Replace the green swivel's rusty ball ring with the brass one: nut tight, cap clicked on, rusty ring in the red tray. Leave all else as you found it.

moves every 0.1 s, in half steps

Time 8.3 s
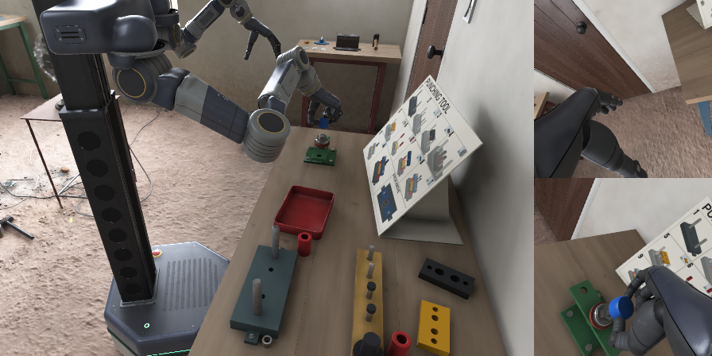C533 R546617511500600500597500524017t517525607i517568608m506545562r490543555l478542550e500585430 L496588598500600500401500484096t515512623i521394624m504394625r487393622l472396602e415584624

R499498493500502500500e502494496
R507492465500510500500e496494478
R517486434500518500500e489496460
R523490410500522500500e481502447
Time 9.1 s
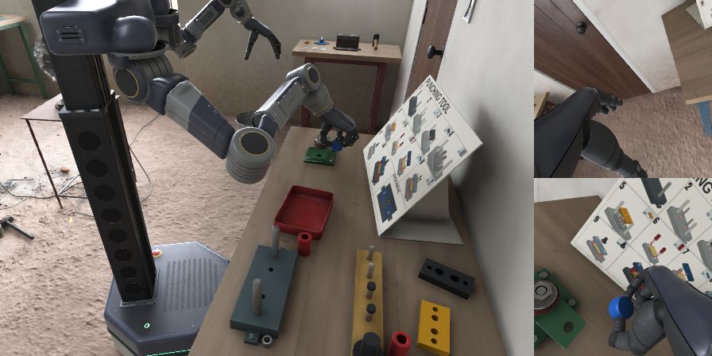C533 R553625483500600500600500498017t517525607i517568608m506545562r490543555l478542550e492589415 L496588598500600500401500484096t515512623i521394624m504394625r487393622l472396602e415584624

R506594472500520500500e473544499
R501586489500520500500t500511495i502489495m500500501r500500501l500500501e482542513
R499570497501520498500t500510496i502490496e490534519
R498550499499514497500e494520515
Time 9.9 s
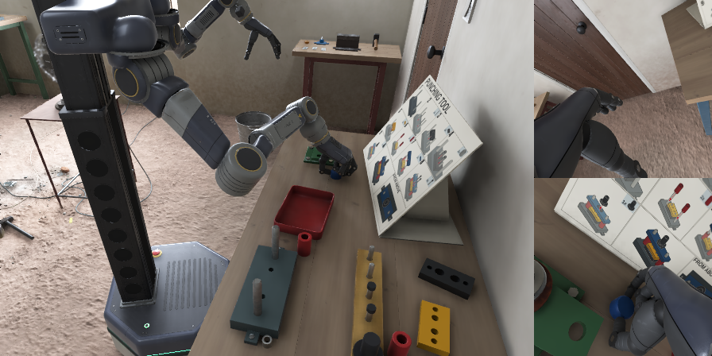C533 R554645481500600500598500482017t517525607i517569608m506545563r490543556l478542551e487599417 L496588598500600500401500484096t515512623i521394624m504394625r487393622l472396602e415584624

Rt500496501i500503500
Rt499495501i499504500
Rt499496500i499505500m500499505r500498504l501498503
Rm500499506r500499504l500499503
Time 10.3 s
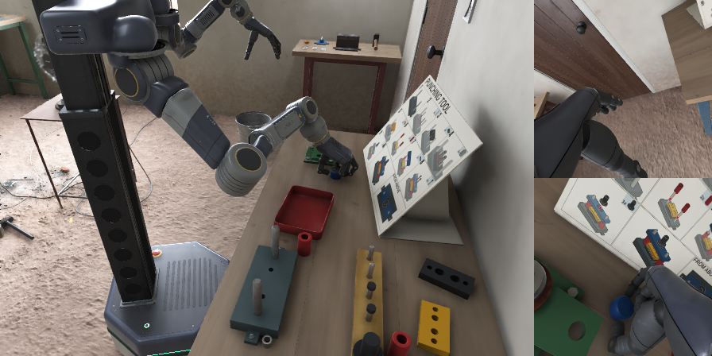C533 R554645481500600500598500482026t516519607i516574608m506544566r490542558l478541553e487599417 L496588598500600500401500484096t515512623i521394624m504394625r487393622l472396602e415584624

R498494499m500500506r500499504l500499504
R498476499m500500506
R498456499500502500500t501505500i501495500m500500506r500498506l501498505
R498442504500514500500t501504499i501497499m500499504
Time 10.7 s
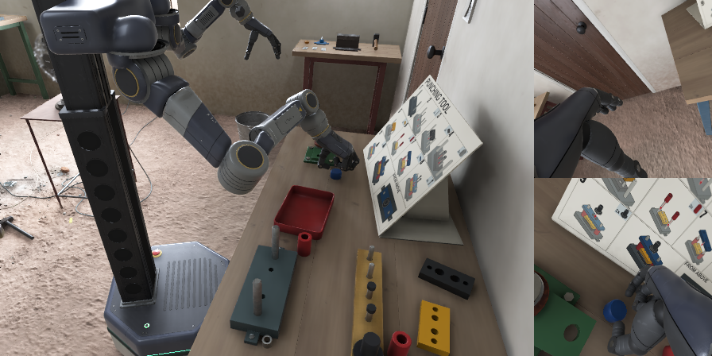C533 R554640481500600500598500482025t516519607i516574608m506544573r490541562l478540557e488598417 L496588598500600500401500484096t515512623i521394624m504394625r487393622l472396602e415584624

R495434509500524500500t501511497i502490496m500500499r500500501l501500501e533472527
R491430525500530500500t500501500i500499500m500500501r500500501l500500501e541466542
R486432543500532500500t500505499i501493499m500500499r500500499l500500499
R479450561500530500500t500497501i499503502m500500501r500500502l500500501
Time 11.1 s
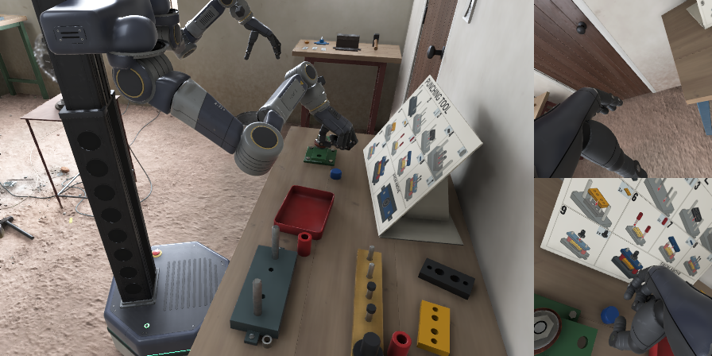C533 R552624489500600500591500458014t517526606i518566606m506544573r490540565l478539558e496592426 L496588598500600500401500484096t515512623i521394624m504394625r487393622l472396602e415584624

R475472577500530500500i499502501r500500501
R474490583500530500500t500497501m500500501e527484603
R475502582500530500500e516486602
R480514564500532500500e505494589
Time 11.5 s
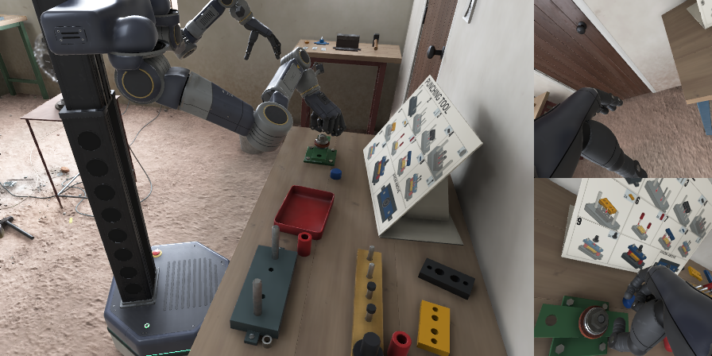C533 R547623507500600500579500438018t517524606i517570608m506544574r490540566l478539559e502588447 L496588599500600500401500484096t515512623i521394624m504394625r487393622l472396602e415584624

R484524543500528500500
R491524520500516500500
R495518504500506500500
R499516497
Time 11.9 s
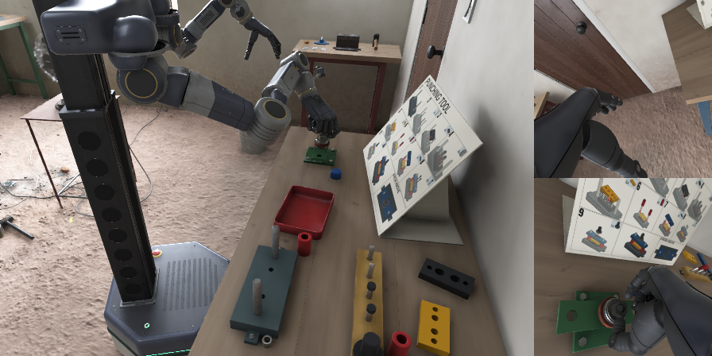C533 R545628511500600500571500430018t517523607i517570608m506544574r490540566l478539559e501589457 L496588598500600500401500484096t515512623i521394624m504394625r487393622l472396602e416584624

R499514497t501504500i501496500
R499508497t501512500i501489500
R499504497t501506498i501495498m500500499r500500499
Rt500499500i500498500m500500501r500500501
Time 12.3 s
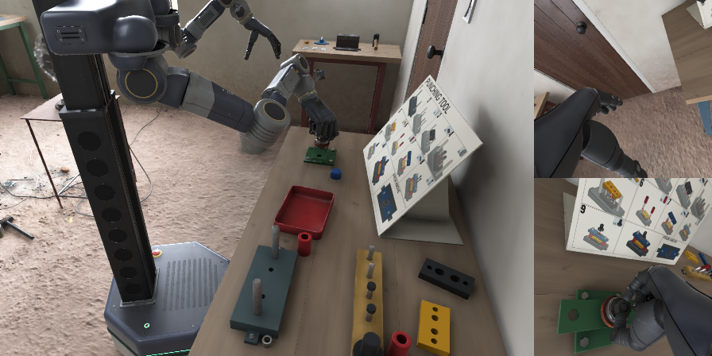C533 R545630511500600500572500430009t517530607i518563608m506543574r490540566l478539559e501590457 L496588599500600500401500484096t515512623i521394624m504394625r487393622l472396602e416584624

Rt500501498i501494498m500500499r500500499
Rt501511495i503486494m500500497r500500497l501500498
Rt502519490i504481488
R498500499500498500500t502520490i504481488m500500497r500500497l501500497
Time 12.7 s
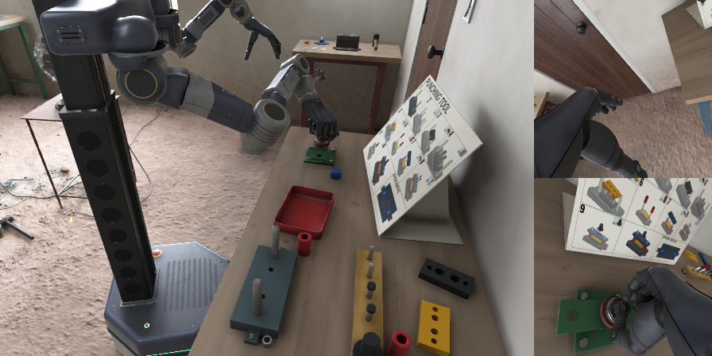C533 R545630511500600500572500430008t518529606i519562607m506544571r490540563l479539558e501591457 L496588598500600500401500484096t515512623i521394624m504394625r487393622l472396602e416584624

R498502499500490500500t502522489i503478487m500500497r500500497
R498504499500478500500m500500497l501500498
R499506497502460501500i505478486m500500497r500500497l500500498
R499506497502442501500m500500497l500500498e500504441
